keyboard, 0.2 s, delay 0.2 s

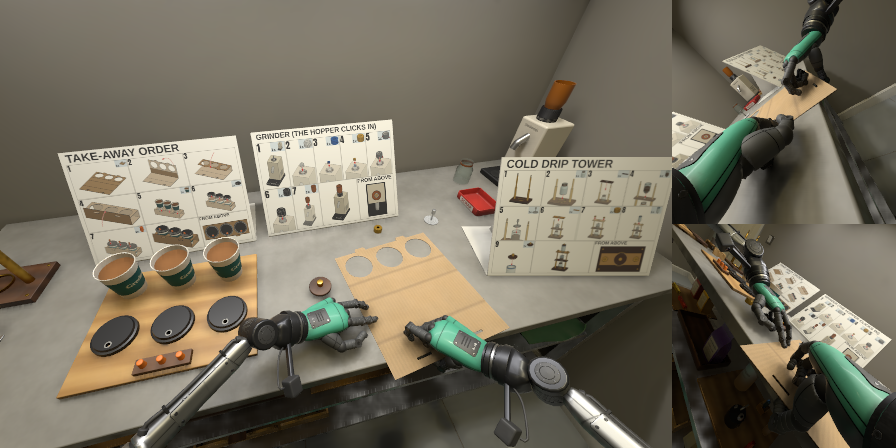R 175 579 245, -35 89 29, -69 -46 56, 28, tips 16 17 107, 16 77 108, 6 43 75, -10 40 66, -21 39 60. L 23 594 283, 34 92 18, -84 39 -39, 0, tips 50 -86 78, 22 -121 117, 5 -41 64, -13 -118 117, -17 -39 54. Base. Head 2 37. Camera 570, 0 67 74, 100 0 0

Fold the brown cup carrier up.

R> a1 r13 w4 k1 l1
